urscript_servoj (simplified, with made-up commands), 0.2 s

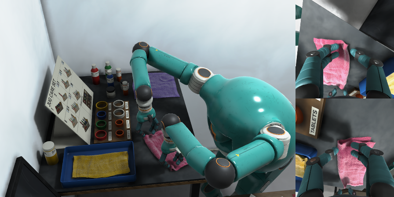R joints 129 87 -87 130 -74 83 67, 401 -216 46, -5 0 -100, -100 -6 5, 30, tips 0 -24 146, 12 23 147, -12 23 147. L joints 132 46 -82 114 -75 83 99, 397 1 48, -5 0 -100, 100 7 -5, 28, tips 0 23 145, 12 -22 146, -12 -22 146. Torso joints 304. Base. Camera 887 780 1110, -35 -71 -61, -89 46 -3
right: servoj([2.2522, 1.5112, -1.5248, 2.2756, -1.2934, 1.4454, 1.1619])
right: rq_move(194)
right: set_thumb([0.000, -0.024, 0.146])
right: set_index([0.012, 0.023, 0.147])
right: set_middle([-0.012, 0.023, 0.147])
left: servoj([2.3034, 0.8085, -1.4257, 1.9914, -1.3030, 1.4563, 1.7337])
left: rq_move(199)
left: set_thumb([0.000, 0.023, 0.145])
left: set_index([0.012, -0.022, 0.146])
left: set_middle([-0.012, -0.022, 0.146])
set_torso([0.304])
set_base([0.000, 0.000, 0.0000])

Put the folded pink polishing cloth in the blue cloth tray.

right: servoj([2.2643, 1.4979, -1.5708, 2.2614, -1.2988, 1.4163, 1.1511])
right: rq_move(193)
right: set_thumb([0.000, -0.025, 0.146])
left: servoj([2.2819, 0.8086, -1.4318, 1.9921, -1.3100, 1.4425, 1.7275])
left: set_index([0.012, -0.023, 0.146])
